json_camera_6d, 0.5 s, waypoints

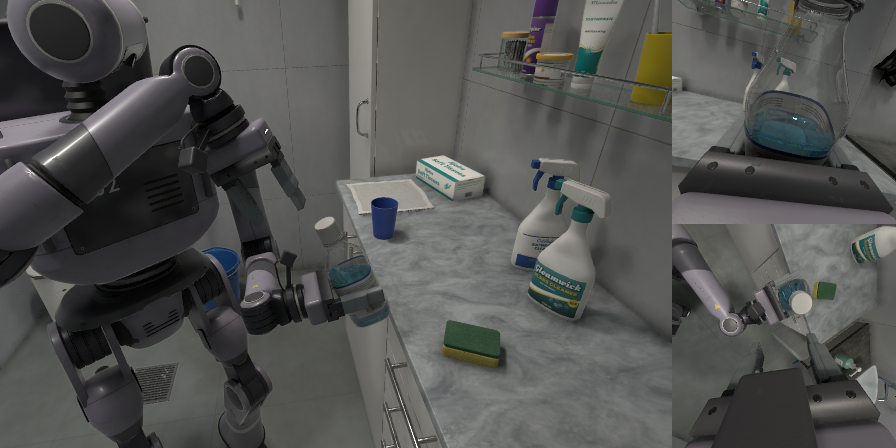R -88 -24 563, 45 77 46, 89 -35 -28, 62. L 64 104 685, 96 -27 4, 16 43 -89, 73. Camera 1398, -3 -87 -49
{"right": {"position": [-0.088, -0.024, 0.563], "rotation": [0.054, -0.533, 0.844, 0.892, -0.353, -0.281], "gripper": 0.062}, "left": {"position": [0.064, 0.104, 0.685], "rotation": [-0.218, -0.863, -0.456, 0.159, 0.430, -0.889], "gripper": 0.073}}

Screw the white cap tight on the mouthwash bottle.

{"right": {"position": [-0.114, -0.030, 0.545], "rotation": [0.051, -0.533, 0.845, 0.894, -0.353, -0.276], "gripper": 0.062}, "left": {"position": [0.133, 0.062, 0.770], "rotation": [-0.107, -0.892, -0.439, 0.416, 0.361, -0.835], "gripper": 0.071}}
